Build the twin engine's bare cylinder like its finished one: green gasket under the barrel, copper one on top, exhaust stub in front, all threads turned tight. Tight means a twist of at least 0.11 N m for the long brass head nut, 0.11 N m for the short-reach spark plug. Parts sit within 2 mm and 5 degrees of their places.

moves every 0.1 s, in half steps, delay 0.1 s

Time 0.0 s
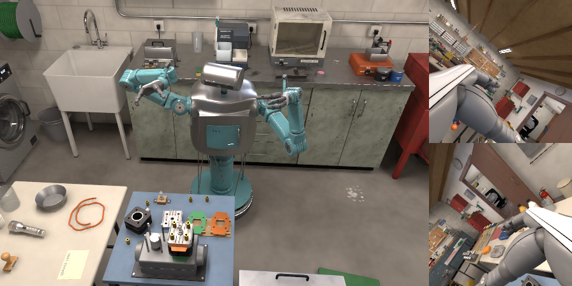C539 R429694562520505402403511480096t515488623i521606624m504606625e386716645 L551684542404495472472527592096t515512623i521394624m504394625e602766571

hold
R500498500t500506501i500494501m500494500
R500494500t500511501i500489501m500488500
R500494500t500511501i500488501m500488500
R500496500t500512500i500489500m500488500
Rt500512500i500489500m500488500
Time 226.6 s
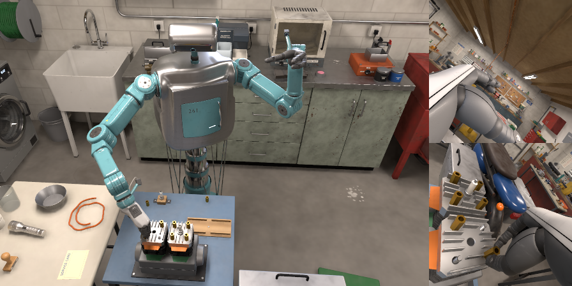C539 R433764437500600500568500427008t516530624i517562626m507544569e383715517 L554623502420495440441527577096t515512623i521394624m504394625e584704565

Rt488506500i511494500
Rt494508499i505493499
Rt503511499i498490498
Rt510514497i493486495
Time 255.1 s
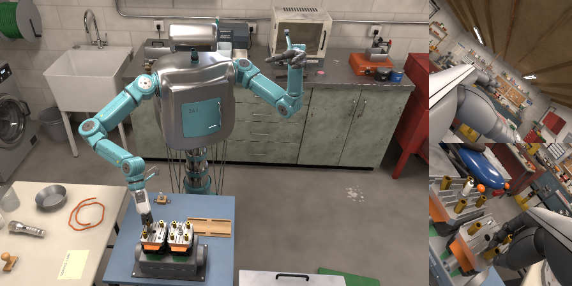C539 R434763451500600500528500404000t507538624i525554625m507544570e373712523 L554623502420495440441527577096t515512623i521394624m504394625e584704565

Ri496493497
Rt509509497
Rt510510496i496492496
R500502500
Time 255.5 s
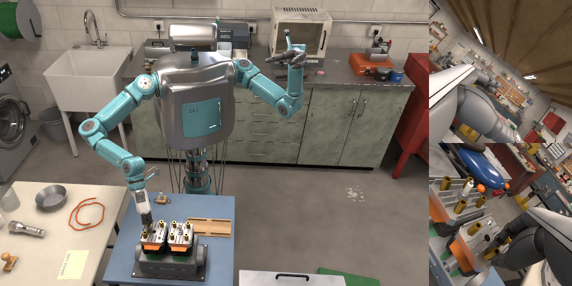C539 R434763450500600500528500404000t509536624i521556625m507544570e373712523 L554623502420495440441527577096t515512623i521394624m504394625e584704565

Rt510511496i497490496
hold
Rt507513496i499489496
Rt503500500i499501500
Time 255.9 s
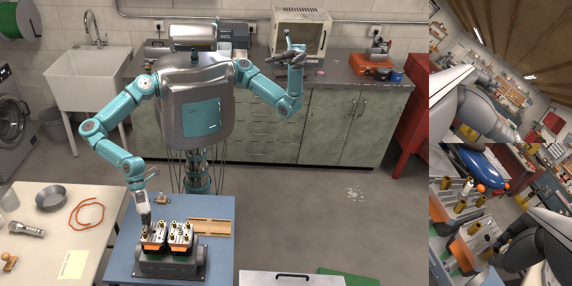C539 R434764450500600500528500404002t515534624i517558625m507544570e373712523 L554623502420495440441527577096t515512623i521394624m504394625e584704565

Rt502497500i499504500
Rt501496499i499505499
Rt498497499i502503499
Rt493500500i507500500
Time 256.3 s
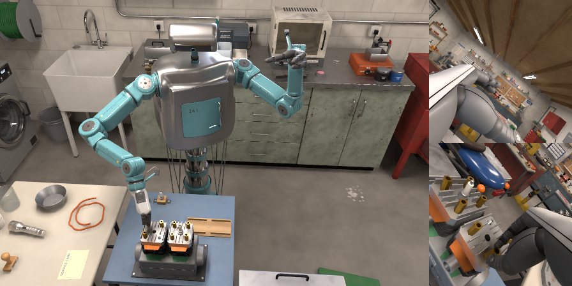C539 R435764451500600500528500404008t516531624i516562624m507544570e373712523 L554623502420495440441527577096t515512623i521394624m504394625e584704565

Rt489503500i510497500
Rt489506500i509495500
Rt495507500i504494500
Rt503509499i498491499
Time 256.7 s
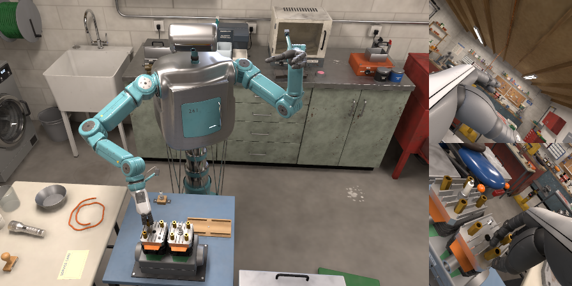C539 R434764451500600500528500404001t504535624i527558625m507544570e373712523 L554623502420495440441527577096t515512623i521394624m504394625e584704565

Rt509511498i495489497
Rt511508499
hold
Ri497493497
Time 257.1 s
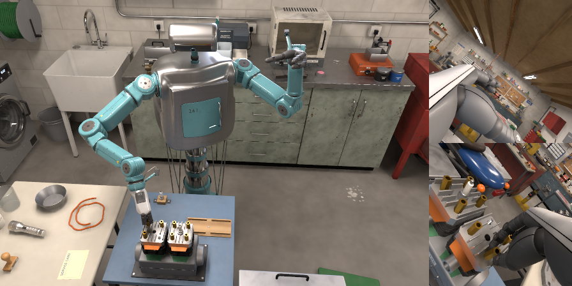C539 R434764450500600500528500404000t507538624i524554625m507544570e373712523 L554623502420495440441527577096t515512623i521394624m504394625e584704565

Rt509508498i496493497
Rt510509497
Rt510510496i496491496
hold
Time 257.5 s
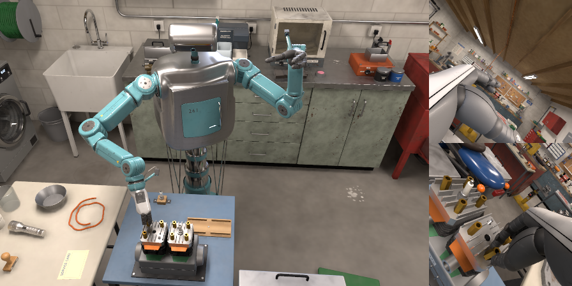C539 R434764450500600500528500404000t510536624i521557625m507544570e373712523 L554623502420495440441527577096t515512623i521394624m504394625e584704565

Rt509512496i497490496
hold
Rt504500500i498501500
Rt503498499i499503500
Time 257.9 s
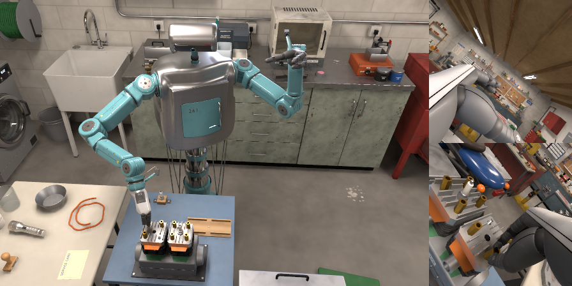C539 R434764450500600500528500404003t515534625i516559625m507544570e373712523 L554623502420495440441527577096t515512623i521394624m504394625e584704565

Rt502496499i499504500
Rt500497499i501503499
Rt495499500i505502500
Rt490502500i509499500
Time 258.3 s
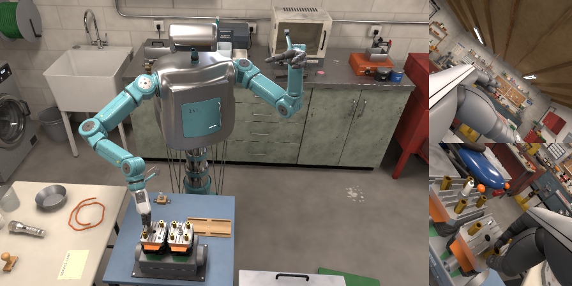C539 R435764451500600500528500404008t515530624i518562625m507544570e373712523 L554623502420495440441527577096t515512623i521394624m504394625e584704565

Rt488505500i510495500
Rt492506500i506494500
Rt500508500i501492499
Rt507511498i496490497
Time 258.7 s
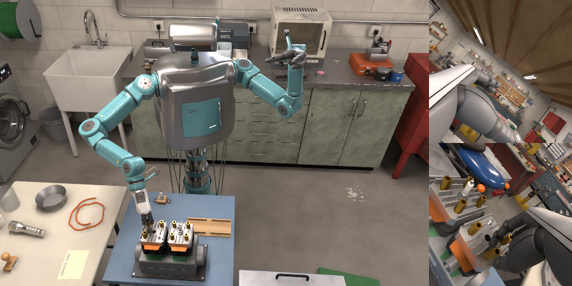C539 R434764450500600500528500404000t504537624i527556625m507544570e373712523 L554623502420495440441527577096t515512623i521394624m504394625e584704565

Rt510511498i495489496
Rt510507499i496493498
hold
Rt510507498i497493497
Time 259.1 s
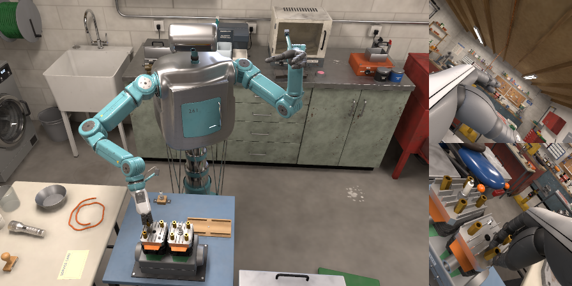C539 R434764450500600500528500404000t507537624i524555625m507544570e373712523 L554623502420495440441527577096t515512623i521394624m504394625e584704565

Ri496492496
Rt510509497
Rt509511496i496491496
Rt509512496i497490496
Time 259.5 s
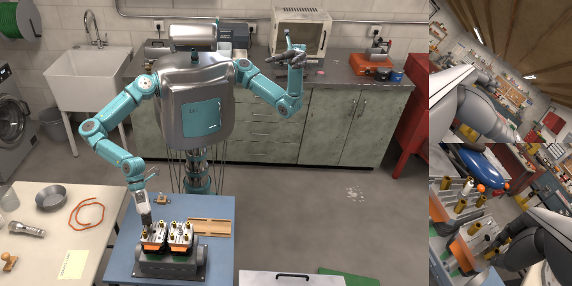C539 R434764450500600500528500404000t511535624i520557625m507544570e373712523 L554623502420495440441527577096t515512623i521394624m504394625e584704565

hold
hold
Rt503499499i499502500
Rt503496499i499505500
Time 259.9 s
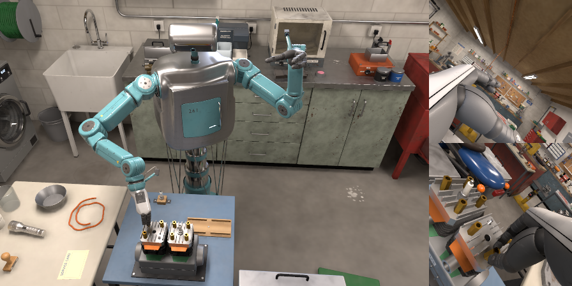C539 R434764450500600500528500404003t515534625i516559625m507544570e373712523 L554623502420495440441527577096t515512623i521394624m504394625e584704565

Rt502496499
Rt497498500i503503500
Rt491501500i507500500
Rt488504500i510496500
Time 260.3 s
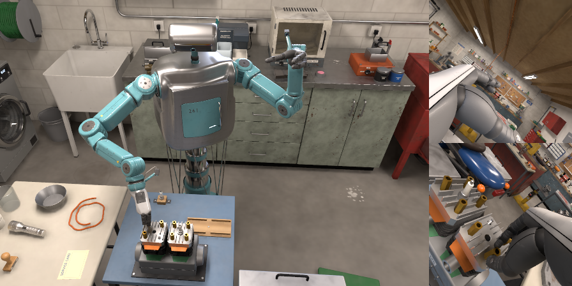C539 R434764451500600500528500404008t512531624i519563625m507544570e373712523 L554623502420495440441527577096t515512623i521394624m504394625e584704565

Rt490506500i509495500
Rt497507500i503493499
Rt505510499i498491498
Rt509511498i495488497
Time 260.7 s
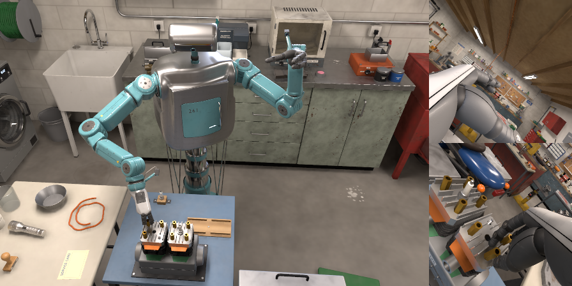C539 R434764451500600500528500404000t505538624i526555624m507544570e373712523 L554623502420495440441527577096t515512623i521394624m504394625e584704565

Rt510507499i495492498
hold
R500502500t510507498
R500502500i497492496
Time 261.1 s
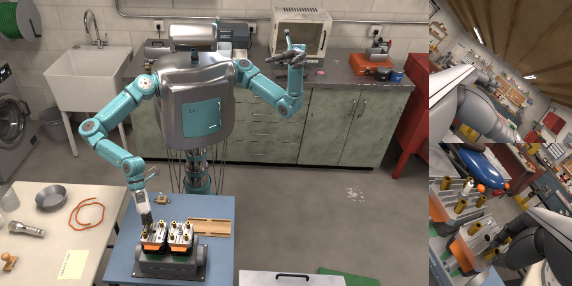C539 R434764450501600500528499404000t508536625i523555626m507544570e373712523 L554623502420495440441527577096t515512623i521394624m504394625e584704565

Rt510510497i497492496
Rt510511496i497491495
Ri497490496
hold
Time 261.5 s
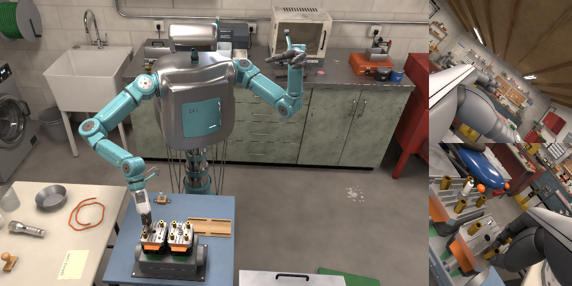C539 R434764450500600500528500404001t512535624i519558625m507544570e373712523 L554623502420495440441527577096t515512623i521394624m504394625e584704565

Rt507512496
Rt504500500i499501500
Rt503497500i499503500
Rt502496499i498505499
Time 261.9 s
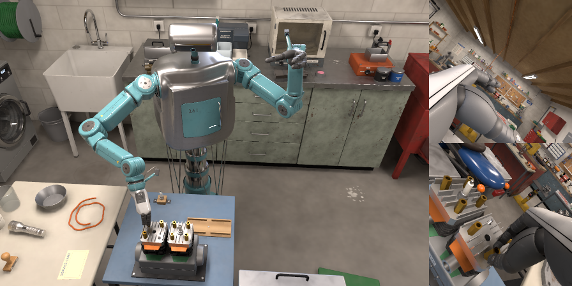C539 R434764450500600500528500404005t516533625i516560625m507544570e373712523 L554623502420495440441527577096t515512623i521394624m504394625e584704565

Rt499497499i501503499
Rt493499500i505501500
Rt489503500i510498500
Rt489506500i510495500
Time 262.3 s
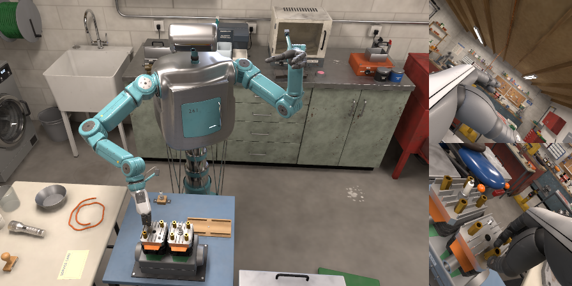C539 R434764451500600500528500404007t510531624i521562625m507544570e373712523 L554623502420495440441527577096t515512623i521394624m504394625e584704565

Rt494507500i506494500
Rt502508499i500492499
Rt507511498i495489497
Rt509511498i494489497
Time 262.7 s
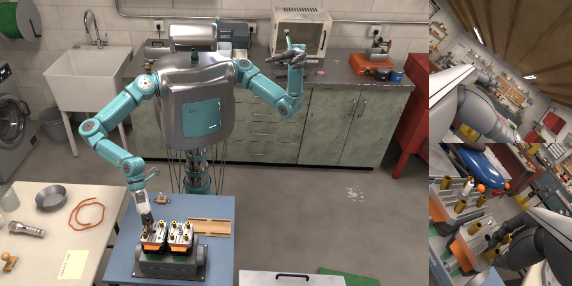C539 R434764451500600500528500404000t506538624i526554624m507544570e373712523 L554623502420495440441527577096t515512623i521394624m504394625e584704565

Rt510507499i496493498
hold
Rt510508498i497493497
Rt510509497i497492496
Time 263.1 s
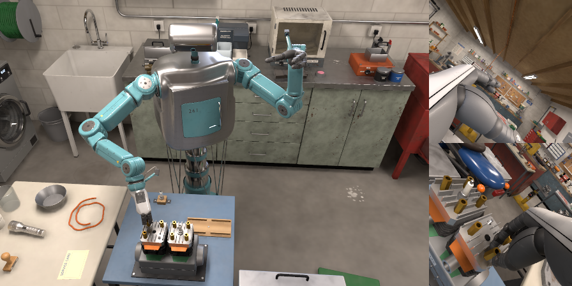C539 R434764450501600500528500404000t508537625i523555625m507544570e373712523 L554623502420495440441527577096t515512623i521394624m504394625e584704565

Rt510510496i496492496
hold
Rt509512496i497490496
hold
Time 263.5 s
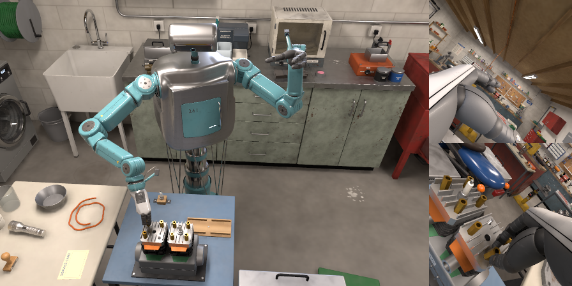C539 R434764450500600500528500404002t513535624i518558625m507544570e373712523 L554623502420495440441527577096t515512623i521394624m504394625e584704565

hold
Rt502499499i499502500
Rt502496499i499505500
Rt501496499
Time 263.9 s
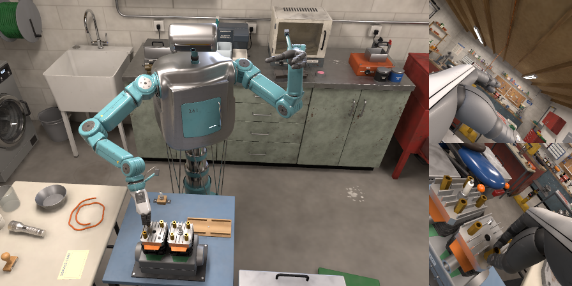C539 R434764450501600500528500404005t516532624i516560625m507544570e373712523 L554623502420495440441527577096t515512623i521394624m504394625e584704565

Rt496498500i504502500
Rt490501500i509499500
Rt488505500i511496500
Rt492506500i508494500
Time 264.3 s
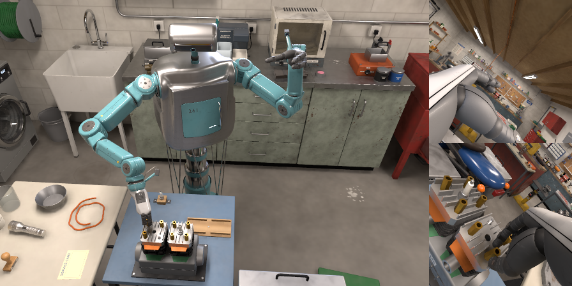C539 R435764450500600500528500404006t507532624i524561625m507544570e373712523 L554623502420495440441527577096t515512623i521394624m504394625e584704565

Rt499508500i502493499
Rt505510499i496490497
Rt509511498i494489496
Rt510507499i496493498
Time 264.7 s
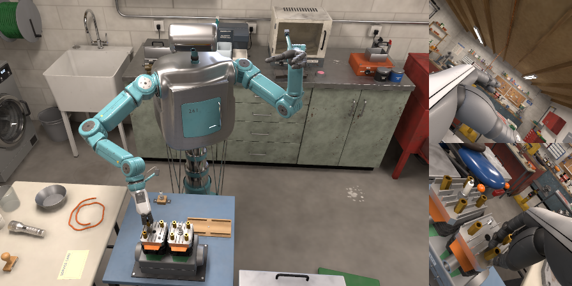C539 R434764451500600500528500404000t506539624i525554624m507544570e373712523 L554623502420495440441527577096t515512623i521394624m504394625e584704565

hold
Rt510507498i497493497
R500502500t509509497i496492496
Rt510509497i496492496
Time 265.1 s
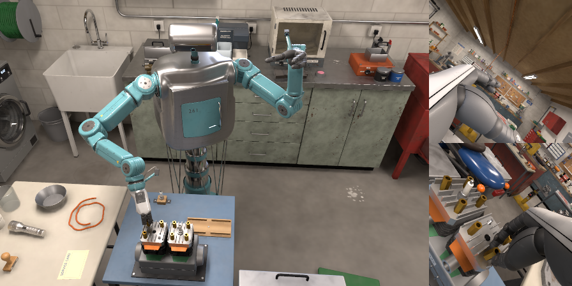C539 R434764450501600500528500404000t509536624i522556625m507544570e373712523 L554623502420495440441527577096t515512623i521394624m504394625e584704565

Rt509510496i496491496
Rt509511496
Rt508512496
Ri500489496
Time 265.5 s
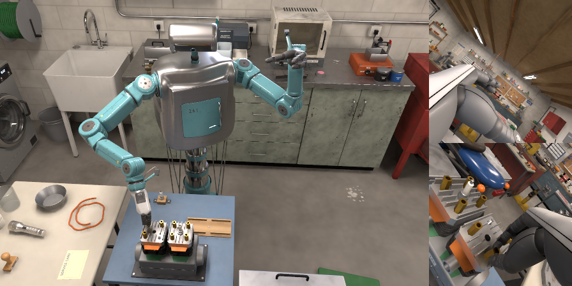C539 R434764450501600500528500404002t514534624i517558625m507544570e373712523 L554623502420495440441527577096t515512623i521394624m504394625e584704565

Rt503500499i499501500
Rt503497499i499504500
Rt502496500i499505500
Rt498497500i502503500
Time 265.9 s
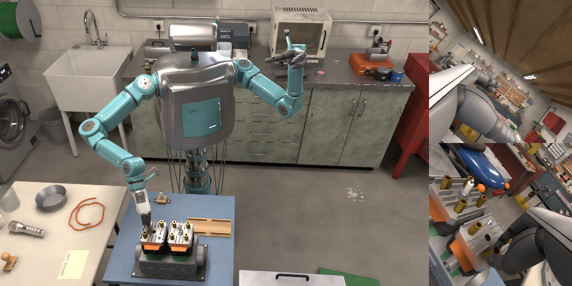C539 R434764451500600500528500404007t517532624i516561625m507544570e373712523 L554623502420495440441527577096t515512623i521394624m504394625e584704565

Rt492500500i507500500
Rt488504500i510497500
Rt489506500i509495500
Rt495507499i504494499
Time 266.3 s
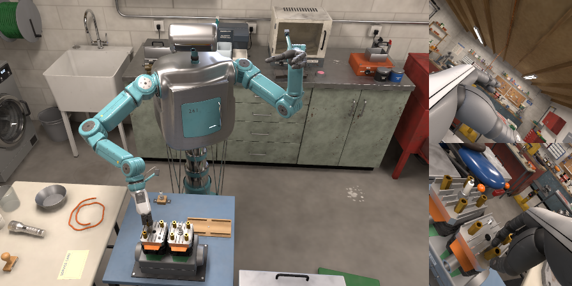C539 R434764451500600500528500404004t505534624i526560625m507544570e373712523 L554623502420495440441527577096t515512623i521394624m504394625e584704565

Rt503509499i498491498
Rt508511499i495489497
Rt511507500
Rt510506499
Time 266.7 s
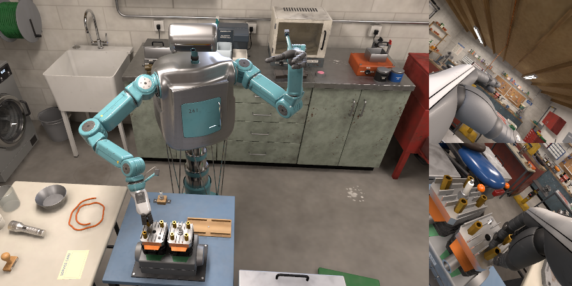C539 R434764451500600500528500404000t506539624i524554625m507544570e373712523 L554623502420495440441527577096t515512623i521394624m504394625e584704565

Ri497493497
Rt509508497i496492496
Rt510509497i496492496
Rt510510496i496491496
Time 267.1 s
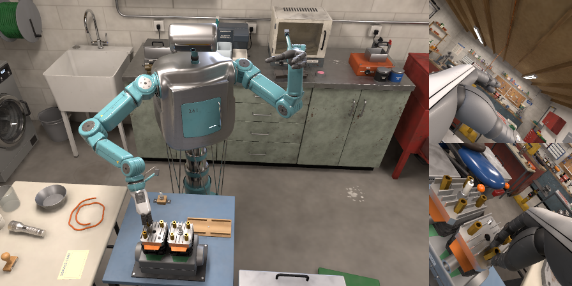C539 R434764450500600500528500404000t509536624i522556625m507544570e373712523 L554623502420495440441527577096t515512623i521394624m504394625e584704565

Ri497490496
Rt509512496i498490496
Ri499489496
Rt504500500i498501500
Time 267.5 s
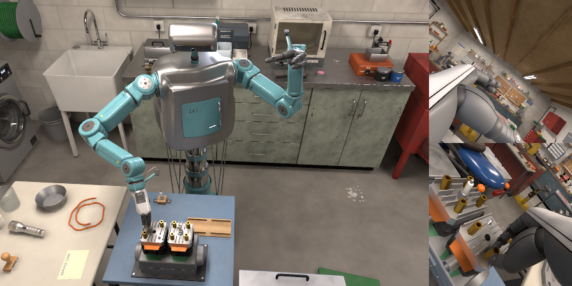C539 R434764450500600500528500404002t514535624i517558625m507544570e373712523 L554623502420495440441527577096t515512623i521394624m504394625e584704565

Rt503498499i499503500
Rt502496499i499504500
Rt499497499i500503499
Rt494499500i505501500
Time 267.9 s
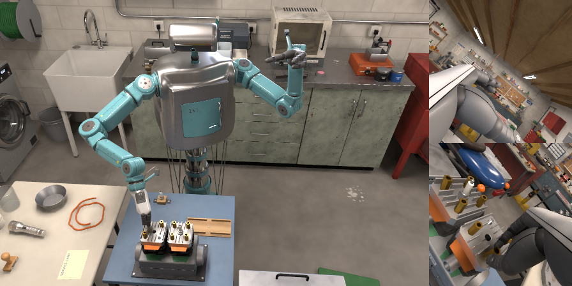C539 R434764451500600500528500404007t516531624i516562625m507544570e373712523 L554623502420495440441527577096t515512623i521394624m504394625e584704565

Rt489502500i509498500
Rt489505500i511496500
Rt493506500i506494500
Rt501508500i501493499
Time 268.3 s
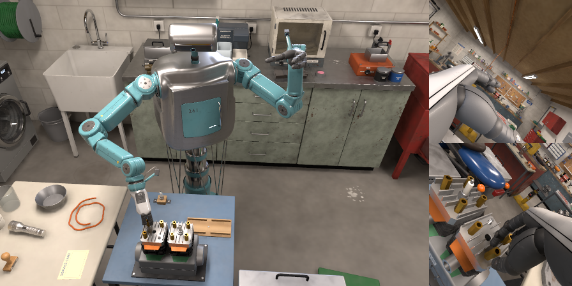C539 R434764451500600500528500404002t504535624i527558625m507544570e373712523 L554623502420495440441527577096t515512623i521394624m504394625e584704565

Rt507510499i496490498
Rt509511498i495489496
Rt510507499i496493498
hold
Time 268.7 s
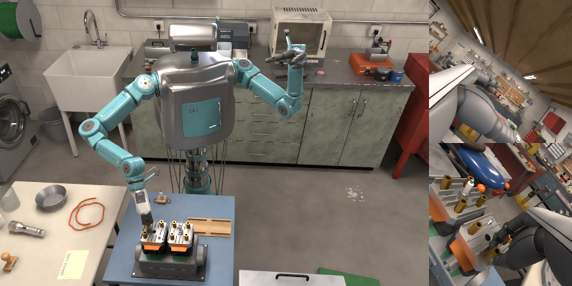C539 R434764451500600500528500404000t507538624i524554625m507544570e373712523 L554623502420495440441527577096t515512623i521394624m504394625e584704565

Rt510508498i497493497
Ri496492496
Rt510509497i496491496
Rt509510496i496491496
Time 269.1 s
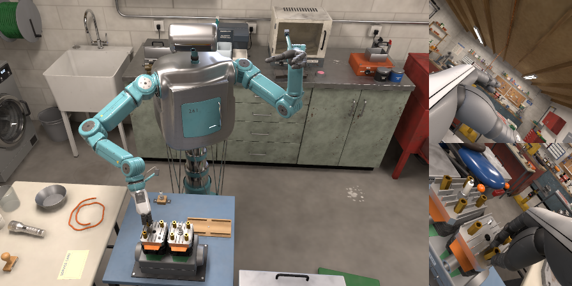C539 R434764450500600500528500404000t510536625i521557625m507544570e373712523 L554623502420495440441527577096t515512623i521394624m504394625e584704565

Rt509511496i497490496
hold
Rt507513495
Rt503499499i499501500
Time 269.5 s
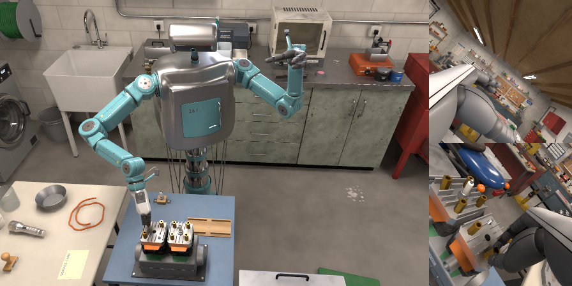C539 R434764450500600500528500404002t515534624i516558625m507544570e373712523 L554623502420495440441527577096t515512623i521394624m504394625e584704565

Rt502496500i499505500
Rt501496500
Rt497498500i503503500
Rt491501500i508500500
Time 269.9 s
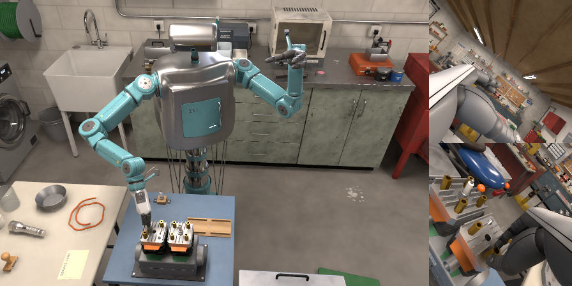C539 R434764451500600500528500404008t516531624i516562625m507544570e373712523 L554623502420495440441527577096t515512623i521394624m504394625e584704565

Rt488504500i511496500
Rt490506500i509495500
Rt497507499i503493499
Rt505510499i497491498
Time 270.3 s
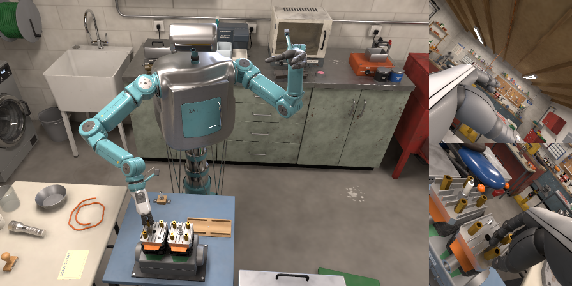C539 R434764451500600500528500404000t504536624i528557625m507544570e373712523 L554623502420495440441527577096t515512623i521394624m504394625e584704565

Rt509511498i494488496
Rt510507499i495492498
hold
Rt510507498i497493497
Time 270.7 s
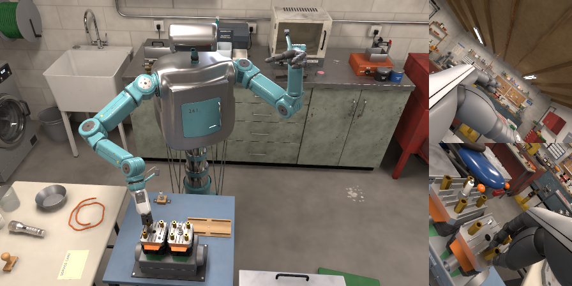C539 R434764450500600500528500404000t507537624i523555626m507544570e373712523 L554623502420495440441527577096t515512623i521394624m504394625e584704565

R500502500i497492496
Rt509509497i496492496
Rt509510496
Rt509511496i497490496
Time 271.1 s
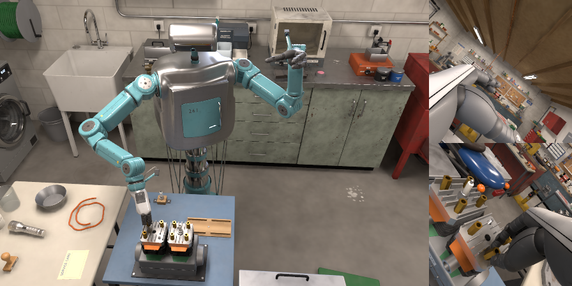C539 R434764450501600500528500404000t511535624i519557625m507544570e373712523 L554623502420495440441527577096t515512623i521394624m504394625e584704565

hold
Rt507513496
Rt504500500i499501500
Rt503498500i499504500
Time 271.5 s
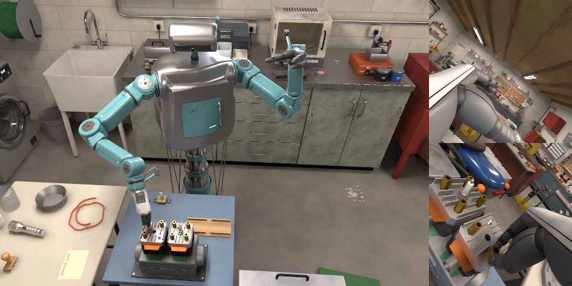C539 R434764450500600500528500404003t515534625i516559625m507544570e373712523 L554623502420495440441527577096t515512623i521394624m504394625e584704565

Rt502496499i499505499
Rt499497499i501503499
Rt493499500i505501500
Rt489503500i510497500
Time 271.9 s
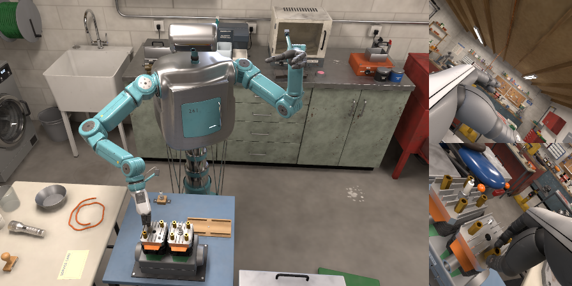C539 R434764451500600500528500404008t514530624i518563625m507544570e373712523 L554623502420495440441527577096t515512623i521394624m504394625e584704565

Rt488505500i510495500
Rt494507500i505494500
Rt502508499i499492499
Rt508511498i495489497
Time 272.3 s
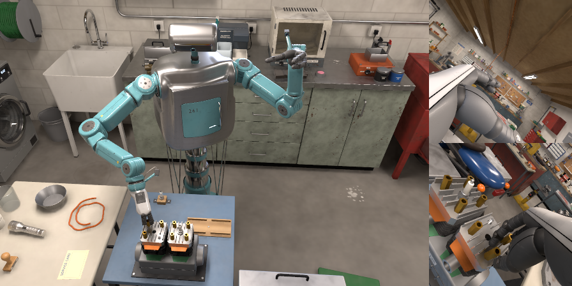C539 R434764451500600500528500404000t504537624i526556625m507544570e373712523 L554623502420495440441527577096t515512623i521394624m504394625e584704565

Rt509511498i495489497
Rt510507499i497493498
Ri497493497
Rt510508498
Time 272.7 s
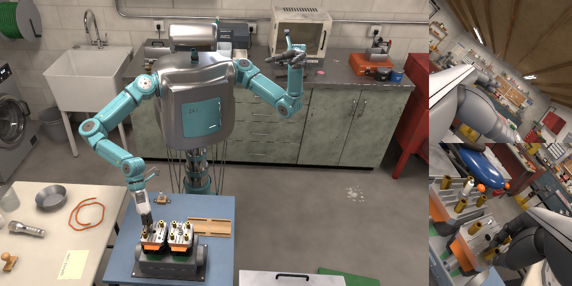C539 R434764450500600500528500404000t507538624i524555625m507544570e373712523 L554623502420495440441527577096t515512623i521394624m504394625e584704565

Rt510509497i496492496
Ri496491496
Rt509510496i496490496
Rt509511496
